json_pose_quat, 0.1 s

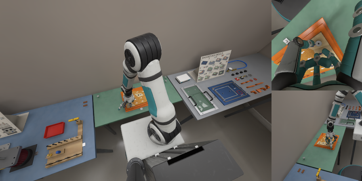R 400 104 60, -3 -2 -100, 100 1 -4, 33, tips 0 -24 147, 112 -37 129, 15 20 147, -14 20 146, 20 7 93. Base. Camera 9 167 867, 53 -17 -83, -30 -95 0
{"arm": {"position": [0.400, 0.104, 0.060], "rotation": [0.004, -0.703, -0.711, 0.021], "gripper": 0.033, "thumb": [0.000, -0.024, 0.147], "index": [0.112, -0.037, 0.129], "middle": [0.015, 0.020, 0.147], "ring": [-0.014, 0.020, 0.146], "little": [0.020, 0.007, 0.093]}, "base": [0.000, 0.000, 0.000]}

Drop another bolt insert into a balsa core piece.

{"arm": {"position": [0.413, 0.066, 0.064], "rotation": [0.004, -0.689, -0.725, 0.020], "index": [0.111, -0.036, 0.129], "middle": [0.015, 0.020, 0.146], "ring": [-0.015, 0.020, 0.147]}}
